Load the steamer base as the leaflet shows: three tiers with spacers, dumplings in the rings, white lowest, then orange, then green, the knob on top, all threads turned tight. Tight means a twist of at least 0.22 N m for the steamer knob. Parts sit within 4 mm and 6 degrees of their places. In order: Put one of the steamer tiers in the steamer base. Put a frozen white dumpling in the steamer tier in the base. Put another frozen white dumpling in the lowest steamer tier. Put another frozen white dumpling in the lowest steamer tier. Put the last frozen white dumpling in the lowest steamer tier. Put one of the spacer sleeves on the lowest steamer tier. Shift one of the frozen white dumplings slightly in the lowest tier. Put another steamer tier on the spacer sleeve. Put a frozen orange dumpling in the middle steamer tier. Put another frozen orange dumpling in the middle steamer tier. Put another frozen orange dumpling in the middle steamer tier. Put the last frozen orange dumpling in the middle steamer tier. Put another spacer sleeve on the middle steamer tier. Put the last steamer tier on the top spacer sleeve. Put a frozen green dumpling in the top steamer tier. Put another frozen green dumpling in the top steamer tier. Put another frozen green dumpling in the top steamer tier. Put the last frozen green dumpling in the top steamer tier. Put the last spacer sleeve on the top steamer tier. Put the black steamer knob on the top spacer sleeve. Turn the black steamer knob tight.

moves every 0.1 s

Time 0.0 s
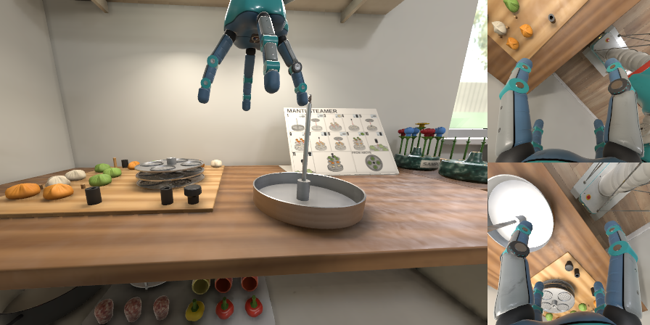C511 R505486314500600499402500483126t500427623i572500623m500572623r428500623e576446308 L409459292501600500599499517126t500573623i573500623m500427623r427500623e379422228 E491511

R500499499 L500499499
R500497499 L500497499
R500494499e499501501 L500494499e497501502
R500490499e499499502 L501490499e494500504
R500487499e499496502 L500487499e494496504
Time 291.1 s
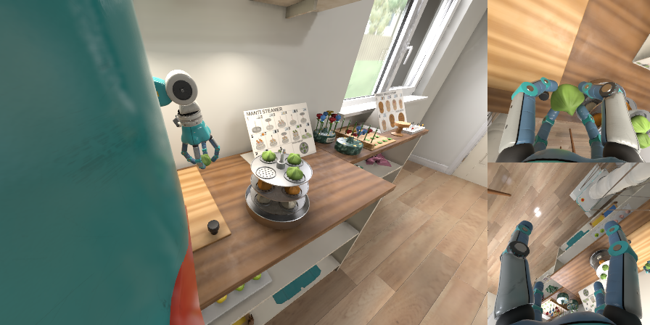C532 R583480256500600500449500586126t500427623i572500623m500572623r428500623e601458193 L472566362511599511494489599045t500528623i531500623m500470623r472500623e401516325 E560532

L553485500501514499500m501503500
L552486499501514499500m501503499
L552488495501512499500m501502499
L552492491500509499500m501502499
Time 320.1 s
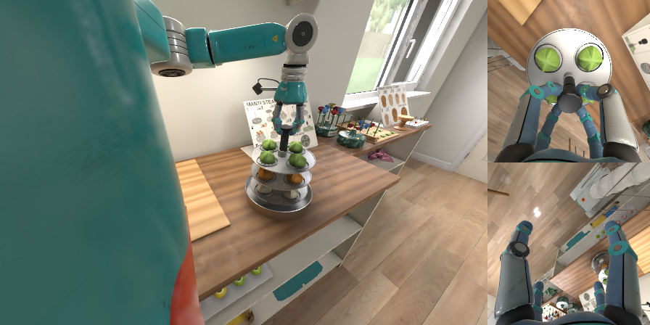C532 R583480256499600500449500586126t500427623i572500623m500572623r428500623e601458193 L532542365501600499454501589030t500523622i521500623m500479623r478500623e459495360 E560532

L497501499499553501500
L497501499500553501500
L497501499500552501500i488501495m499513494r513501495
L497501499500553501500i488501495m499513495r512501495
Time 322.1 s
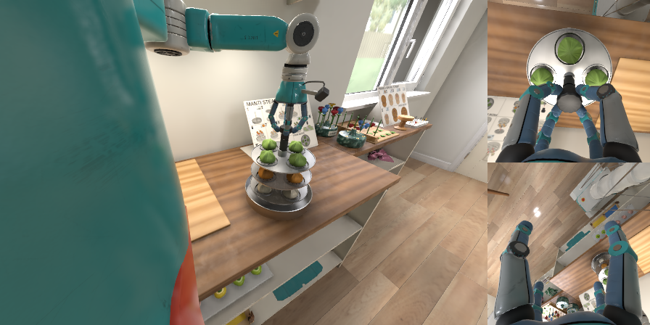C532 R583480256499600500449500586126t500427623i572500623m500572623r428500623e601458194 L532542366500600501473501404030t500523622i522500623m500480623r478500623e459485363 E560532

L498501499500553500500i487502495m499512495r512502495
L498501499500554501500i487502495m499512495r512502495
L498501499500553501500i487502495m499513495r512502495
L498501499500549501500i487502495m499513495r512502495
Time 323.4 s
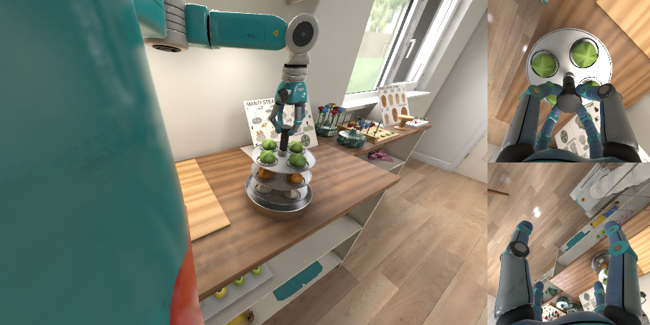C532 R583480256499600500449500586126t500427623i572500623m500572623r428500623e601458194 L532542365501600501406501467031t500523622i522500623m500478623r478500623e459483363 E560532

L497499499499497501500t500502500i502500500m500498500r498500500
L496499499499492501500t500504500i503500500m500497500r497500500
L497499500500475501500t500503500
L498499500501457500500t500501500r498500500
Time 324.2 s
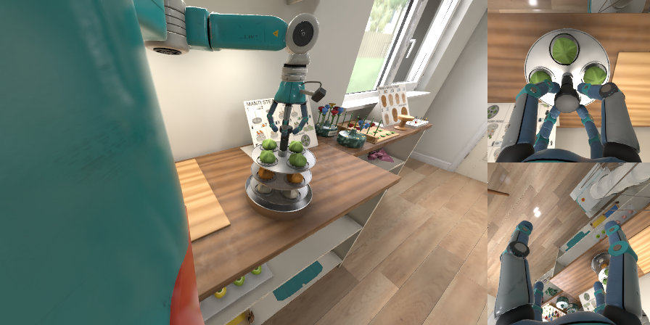C532 R583480256500600500449500586126t500427623i572500623m500572623r428500623e601458193 L531542365499600500482500402038t500526622i526500623m500475623r474500623e459485363 E560532

L499498500501447499500
L499499499501447499500i501500500m500499500r499500500
L499499499500447500500m500497500
L499499500500448500500
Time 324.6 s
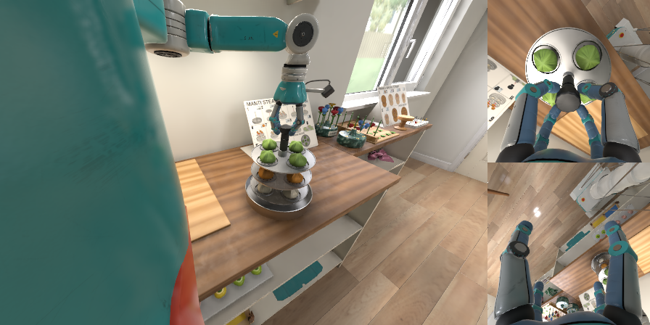C532 R583480256500600500449500586126t500427623i572500623m500572623r428500623e601458193 L531542365499600500557500418039t500526622i527500623m500474623r473500623e459486362 E560532

L500498500500448499500
L500498499501447499500t500501501r499500500
L499498499501447500500
L499499499500447500500i501500500
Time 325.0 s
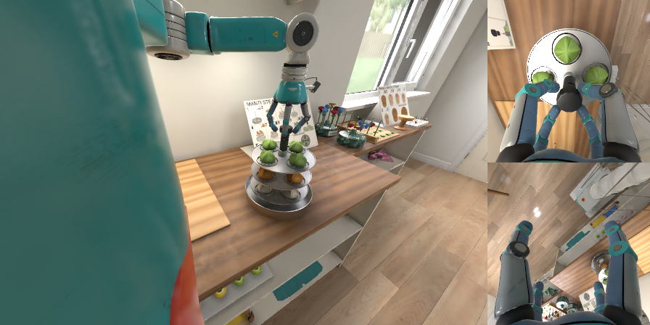C532 R583480256500600500449500586126t500427623i572500623m500572623r428500623e601458193 L531542365500600500598500483041t500527623i527500623m500472623r473500623e459487362 E560532

L499499500500447499500t500501500
L499499500500447499500
L499498499500447500500e500508498
L499499499500447500500
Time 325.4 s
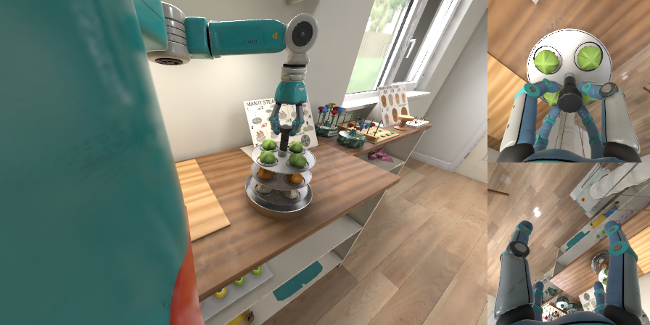C532 R583480256500600500449500586126t500427623i572500623m500572623r428500623e601458193 L531542365500600499582500558042t500528623i528500623m500472623r472500623e458490362 E560532

L499499500501447500500
L500498500501447500500
L500499499500447500500
L499499499500447500500
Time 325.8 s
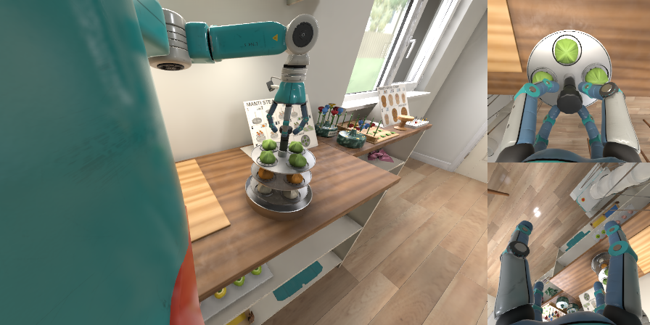C532 R583480256499600500449500586126t500427623i572500623m500572623r428500623e601458193 L531543365500600500516500599042t500528623i528500623m500472623r472500623e459492361 E560532

L499499499501448500500
L499498499501448499500
L499498500500447499500
L499499500500447500500
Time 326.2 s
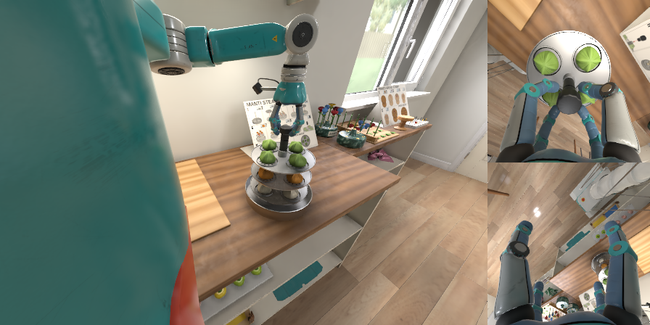C532 R583480256500600500449500586126t500427623i572500623m500572623r428500623e601458193 L531543365500600500442500581042t500528623i528500623m500472623r472500623e459494360 E560532

L500499500500447500500
L500498499500451500500
L499498499500469500500
hold
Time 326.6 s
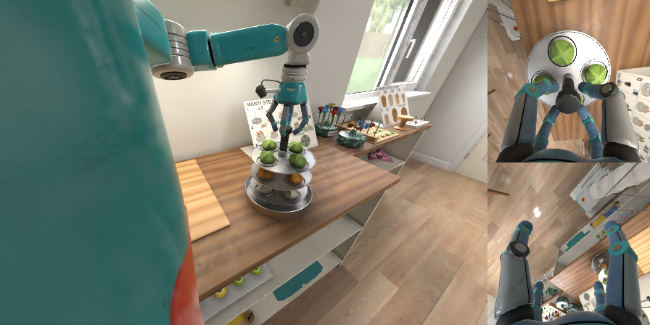C532 R583480256499600500449500586126t500427623i572500623m500572623r428500623e601458193 L531542365500600500407500537042t500528623i528500623m500472623r472500623e459497360 E560532

hold
hold
Lt500496500i495500500m500504500r504500500
hold
Lt500496500i495500500m500504500r504500500
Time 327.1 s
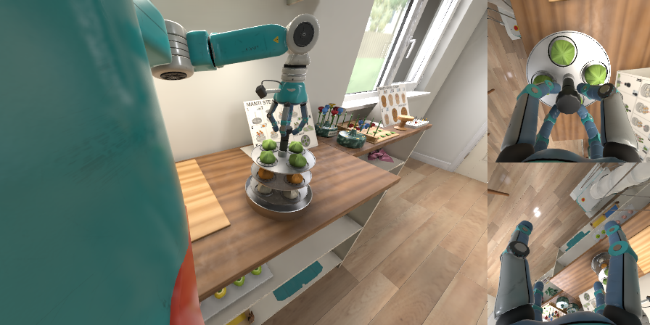C532 R583480256500600500449500586126t500427623i572500623m500572623r428500623e601458193 L531543365500600500407500537036t500525623i524500623m500475623r475500623e459497360 E560532

Lt500496500i495500500m500504500r505500500
Lt500496500i495500500m500499500r505500500
Lt500496500i495500500m500499500r499500500
Lt500499500i498500499m500502499r502500499
Lt500495498i491500496m500510497r510500496
Lt500492496i486500493m500516494r517500493
Lm500514495
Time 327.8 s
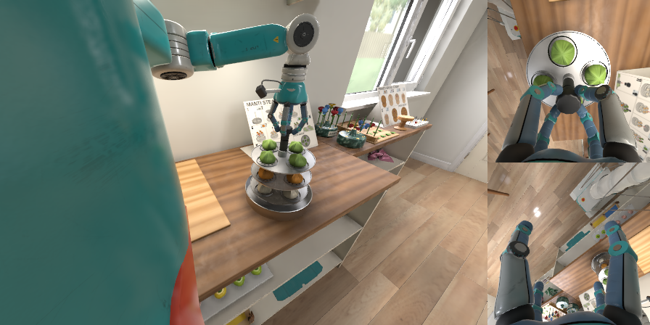C532 R583480256499600500449500586126t500427623i572500623m500572623r428500623e601458193 L531543365500600500407500537031t500521623i521500623m500476623r477500623e459497360 E560532

L499499500500512500500t500492496r515500494
L499499500500533500500
L499499500500548500500
L499499499500553500500t500493497
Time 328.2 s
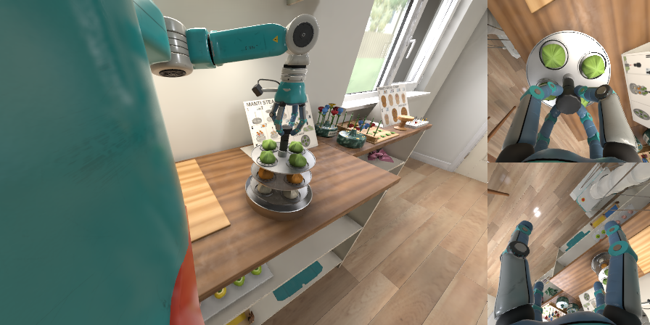C532 R583480256500600500449500586126t500427623i572500623m500572623r428500623e601458193 L531543365500600500431500572030t500520622i521500623m500476623r477500623e459495360 E560532

L499499499500554500500
L499499499500554500500t500492497i486500494m500514495r516500494
L499499499500554501500t500491496i484500493m500516494r518500493
L499499498500554501500t500489495i482500492m500517493r520500491
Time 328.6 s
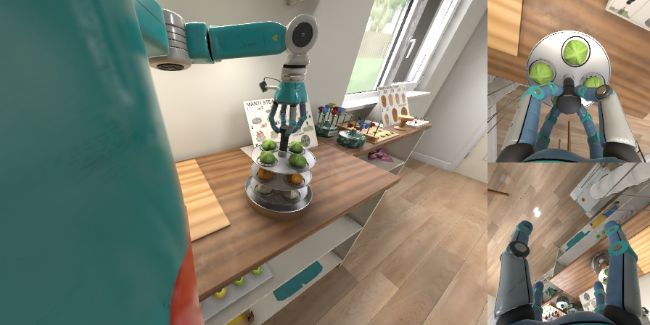C532 R583480256499600500449500586126t500427623i572500623m500572623r428500623e601458193 L531543366500600500504500600030t500520622i520500623m500477623r477500623e459492361 E560532

L498499498499554501500i482500491m500518492r521500490
L498499498499555500500
L498499498500554500500r520500491
L497499498500554501500
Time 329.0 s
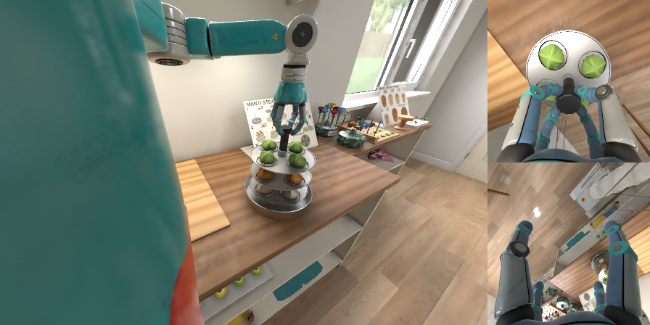C532 R583480256499600500449500586126t500427623i572500623m500572623r428500623e601458193 L531543366501600500574499567030t500520622i520500623m500477623r477500623e458490362 E560532

L497499498500554501500
L497499498500554501500e499500500
L496499498500554501500
L496499499499554501500
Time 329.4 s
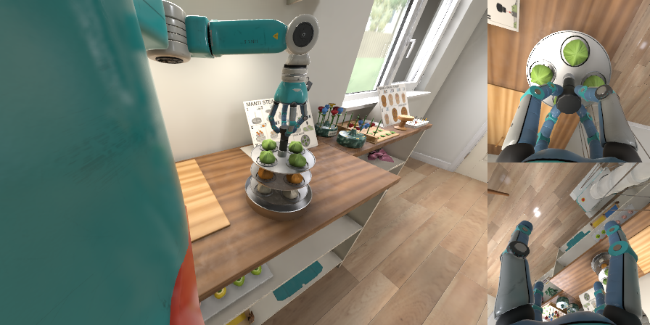C532 R583480256499600500449500586126t500427623i572500623m500572623r428500623e601458193 L532543365500600500600500493030t500521622i521500623m500477623r478500623e459489362 E560532

L496499499499554501500
L496499499500555501500
L496499499500554501500
L496499500500554501500i481501491m499517492r520501490
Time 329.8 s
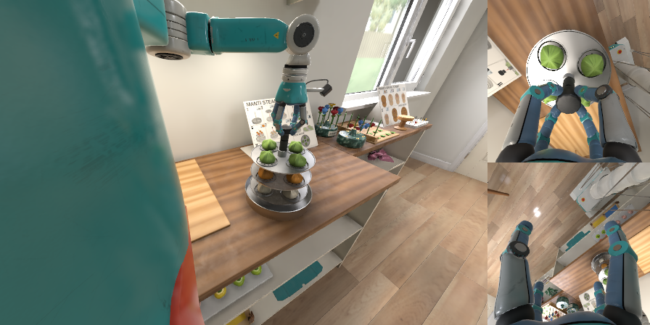C532 R583480256499600500449500586126t500427623i572500623m500572623r428500623e601458193 L532543365500600500563500423030t500520622i521500623m500477623r478500623e459487362 E560532

L496499500500554500500i481501491m499518492r520501491
L496499500500554500500i481501491m499517492r520501491
L496499501500553501500i481501491m499518492r520501491
L496499501500554501500i481502491m499518492r520502491
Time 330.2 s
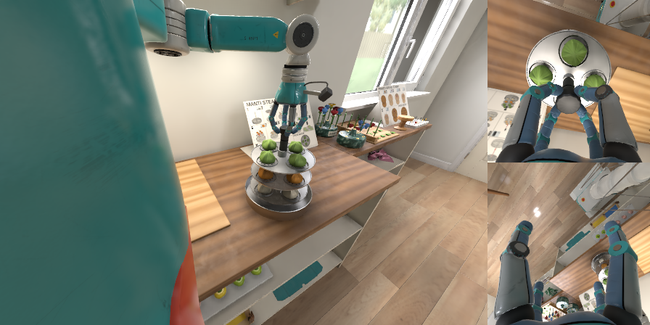C532 R583480256499600500449500586126t500427623i572500623m500572623r428500623e601458193 L532543365500600500488500401030t500520622i521500623m500477623r478500623e459485362 E560532

L496499501500554501500i481502491m499518492r520502491
L497499501500553501500i481502491m499518492r520502491
L497499501500554501500i481502491m499518492r520502491
L497499501500554500500i481502491m499518492r520502491
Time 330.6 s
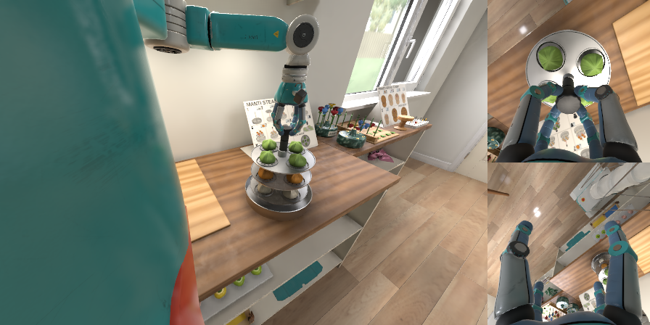C532 R583480256499600500449500586126t500427623i572500623m500572623r428500623e601458193 L531543365500600500420500440030t500520622i521500623m500477623r478500623e459484363 E560532

L497499501500542500500i481502491m499518492r520502491
L498499501500521500500t500489495i481502491m499518492r520502491
Li481502491m499518492r520502491
Li481502491m499518492r520502491
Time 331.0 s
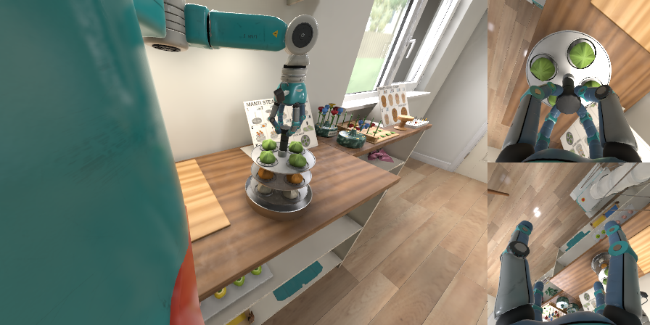C532 R583480256499600500449500586126t500427623i572500623m500572623r428500623e601458193 L531543365500600500403500474030t500520622i521500623m500477623r478500623e459483363 E560532

Li481502491m499518492r520502491
Lt500494497i490501496m499510496r510501496
Lt500499500i499500500m500501500r501500500
L498499501501497500500t500502500i501500500m500499500r499500500
L498499501501495500500t500503500i503500500m500498500r497500500
L499499501500483500500t500504500i503500500m500497500r496500500
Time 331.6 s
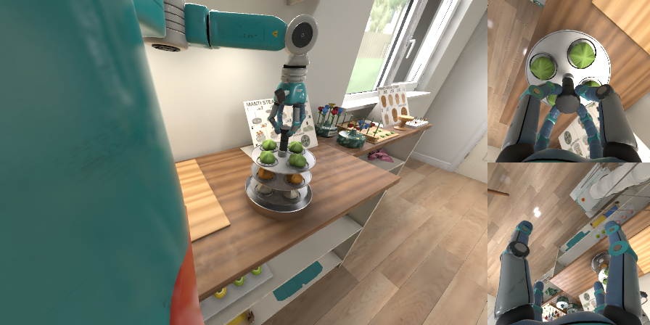C532 R583480256499600500449500586126t500427623i572500623m500572623r428500623e601458193 L531543365500600500404500471034t500522623i523500623m500474623r476500623e459483363 E560532

L499499500500464500500i503500500m500497500
L499499500500451500500
L499499499500447500500t500501500i501500499m500500499
L500499499500447500500m500501500
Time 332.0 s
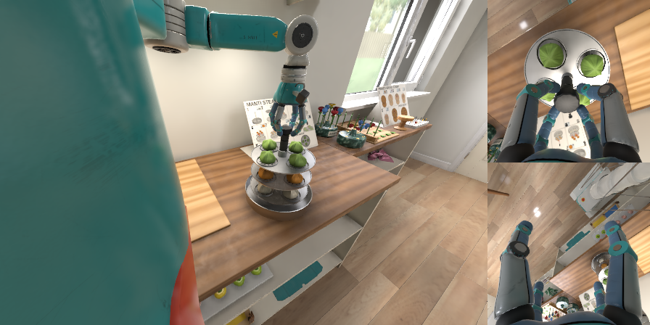C532 R583480256500600500449500586126t500427623i572500623m500572623r428500623e601458193 L531543365500600500441500419040t500525623i526500623m500472623r473500624e459484363 E560532

L500498500501447500500m500501500
L499498500501446499500
L499498499501446499500
L499499499500447500500
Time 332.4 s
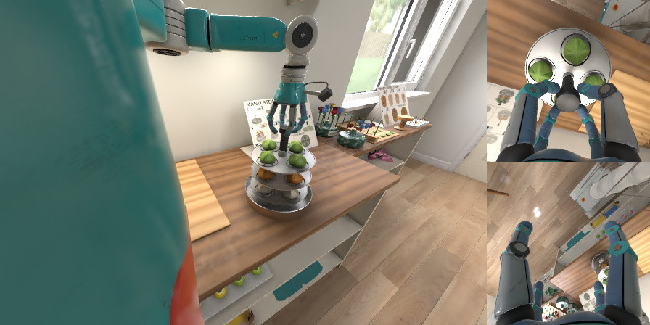C532 R583480256500600500449500586126t500427623i572500623m500572623r428500623e601458193 L531543365500600500516500401039t500525623i526500623m500473623r473500624e459485362 E560532

L499499499500446500500t500501500i501500501
L499499500500447499500
L500498500501447499500i501500500
L499498499501446500500t500501500
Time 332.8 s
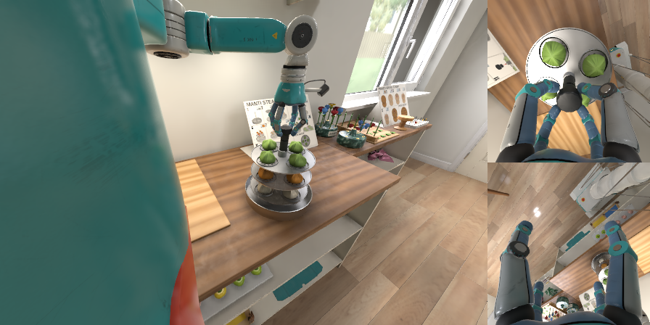C532 R583480256500600500449500586126t500427623i572500623m500572623r428500623e601458193 L531543365500600500582500443040t500526623i527500623m500473623r473500624e459487362 E560532

L499499499500446500500e500507499
L499499499500446499500m500499500
L499499500501447500500t500501500
L500498500501447500500
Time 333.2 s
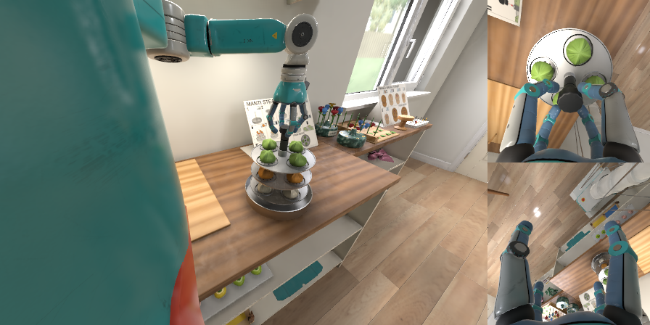C532 R583480256500600500449500586126t500427623i572500623m500572623r428500623e601458193 L531542365500600500598500519041t500527623i527500623m500472623r473500624e459488362 E560532

L500499499500447499500
L499499499500446499500
L499498499500447500500
L499498499500447500500
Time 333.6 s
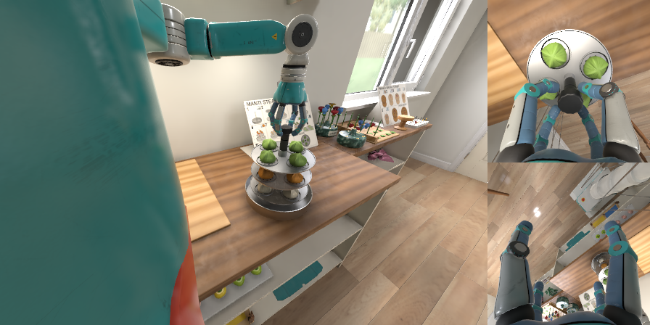C532 R583480256500600500449500586126t500427623i572500623m500572623r428500623e601458193 L531542365500600500555500583042t500528623i527500623m500472623r473500624e458490361 E560532

L500498500501446500500
L499499500501446500500
L499499500500447500500
L499499499500447499500e501510497
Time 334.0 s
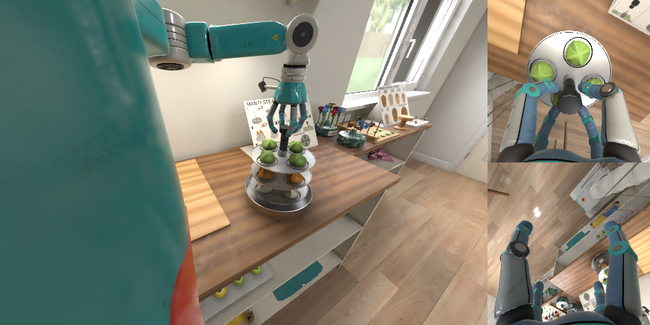C532 R583480256500600500449500586126t500427623i572500623m500572623r428500623e601458193 L531542365500600500479500598042t500528623i527500623m500472623r473500624e459492361 E560532

L499499499500446499500
L499499499500447500500
L500498499500447500500
L500498500501459500500
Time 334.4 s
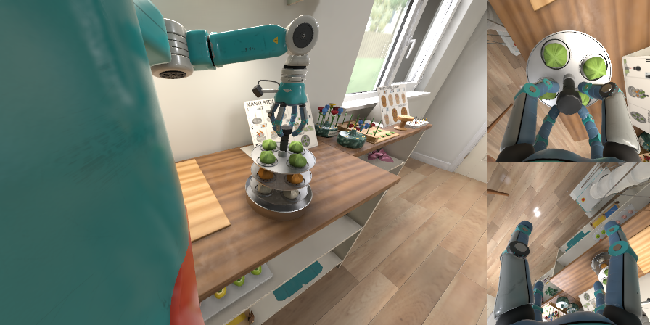C532 R583480256500600500449500586126t500427623i572500623m500572623r428500623e601458193 L531543365500600500415500553042t500528623i527500623m500472623r473500624e459497360 E560532

L499499500501480500500
hold
hold
hold
Lt500496500i496500500m500505500r506500499
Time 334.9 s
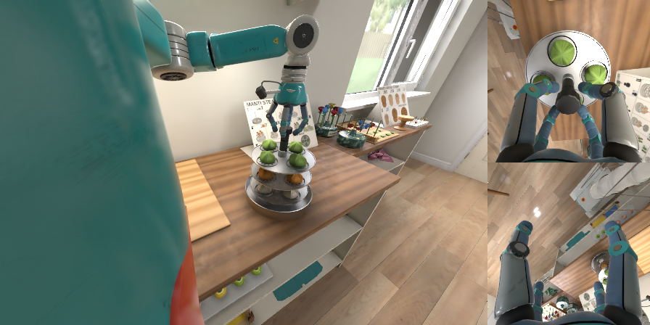C532 R583480256500600500449500586126t500427623i572500623m500572623r428500623e601458193 L531543365500600501407500537042t500528623i527500623m500472623r473500624e459497360 E560532

hold
Lt500496500i496500500m500505500r506500500
Lt500496500i496500500m500501500r501500500
Lt500496501i496500501r499500500
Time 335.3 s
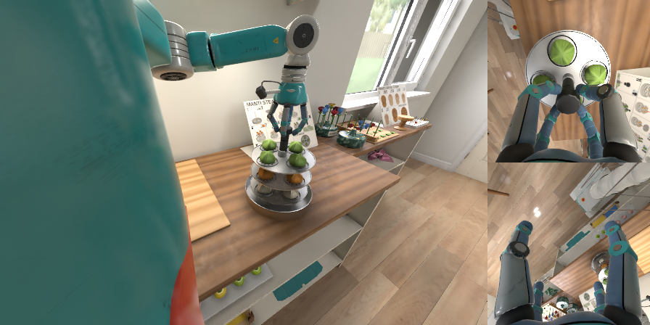C532 R583480256499600500449500586126t500427623i572500623m500572623r428500623e601458193 L531543365500600501407500537034t500522623i523500623m500475624r476500624e459497360 E560532

Lt500496500i496500500
Lt500499500i499500500m500503499r503500499
Lt500495497i492500496m500511496r511500496
Lt500492496i487500494m500517494r516500494
Li487500494m500515494
L499498500500512500500
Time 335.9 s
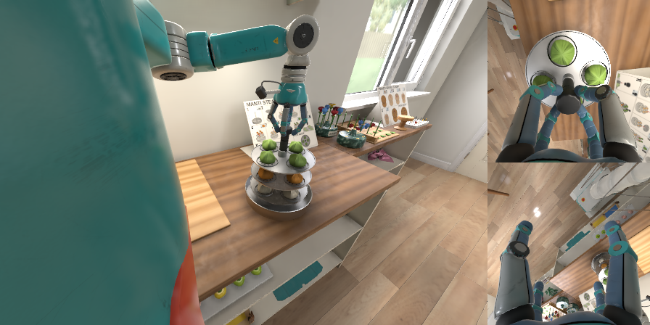C532 R583480256499600500449500586126t500427623i572500623m500572623r428500623e601458193 L531543365500600501408500539030t500520623i521500623m500476623r477500623e459497360 E560532

L499498500500533500500r513500495
L499498500499548500500
L499498499499553500500
L499498499500554500500
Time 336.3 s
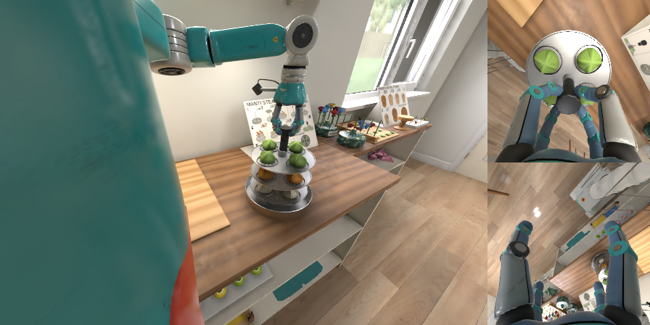C532 R583480256499600500449500586126t500427623i572500623m500572623r428500623e601458193 L531543365500600500454500589030t500520623i521500623m500476623r477500623e459494360 E560532

L499498499500555500500t500492496i487500494m500515494r514500494
L499498498500554501500t500490495i485500493m500517493r516500493
L498498498500554501500t500489495i484500492m500519492r518500492
L498498498500554500500i483500491m500519491r519500491
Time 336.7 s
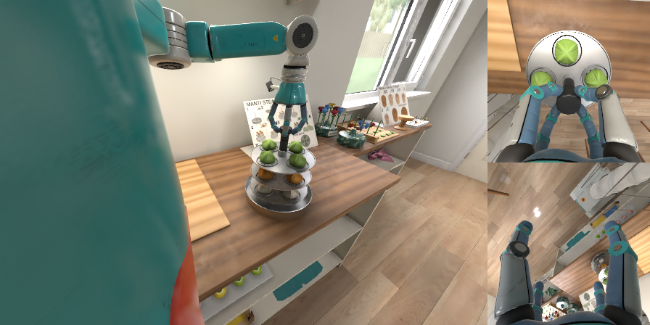C532 R583480256499600499449500586126t500427623i572500623m500572623r428500623e601458193 L531543365500600500533500594030t500520622i521500622m500477623r477500623e459492361 E560532

L498498498500554500500t500488495i483500492
L498498498500554501500
L497498498500554501500
L497498498499554501500
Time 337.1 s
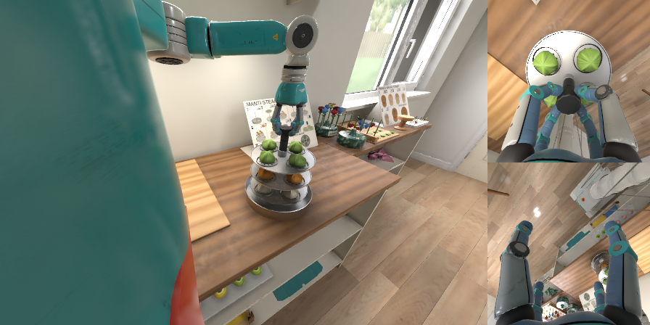C532 R583480256499600500449500586126t500427623i572500623m500572623r428500623e601458193 L532543365501600500591499542030t500521623i521500622m500477623r477500623e458489362 E560532

L497498498499554501500
L496498498500554501500
L496498499500555500500
L496498499500554501500
